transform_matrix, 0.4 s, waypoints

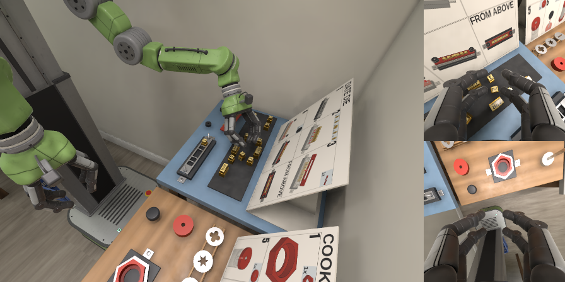R 426 -211 192, 4 3 -100, -24 -97 -4, 30, tips 18 -23 147, 18 22 146, -18 22 146, -18 -23 147. L 672 176 99, 54 -41 -74, -60 -80 0, 23, tips 18 20 147, 18 -20 147, -18 -20 146, -18 19 146. Base. Camera 766 -280 566, -30 63 -72, 90 45 2
right matrix: 0.970 -0.239 0.043 0.426 -0.240 -0.970 0.029 -0.211 0.035 -0.038 -0.999 0.192; gripper: 0.030; thumb: 0.018 -0.023 0.147; index: 0.018 0.022 0.146; middle: -0.018 0.022 0.146; ring: -0.018 -0.023 0.147
left matrix: 0.592 -0.595 0.544 0.672 -0.436 -0.803 -0.405 0.176 0.678 0.002 -0.735 0.099; gripper: 0.023; thumb: 0.018 0.020 0.147; index: 0.018 -0.020 0.147; middle: -0.018 -0.020 0.146; ring: -0.018 0.019 0.146
base: 0.000 0.000 0.000

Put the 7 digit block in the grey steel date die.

right matrix: 0.970 -0.237 0.046 0.425 -0.238 -0.971 0.027 -0.210 0.038 -0.037 -0.999 0.192; index: 0.018 0.024 0.146; middle: -0.018 0.024 0.146; ring: -0.018 -0.023 0.146
left matrix: 0.590 -0.593 0.547 0.679 -0.436 -0.805 -0.403 0.169 0.680 -0.001 -0.733 0.082; gripper: 0.024; middle: -0.018 -0.020 0.147; ring: -0.018 0.020 0.147
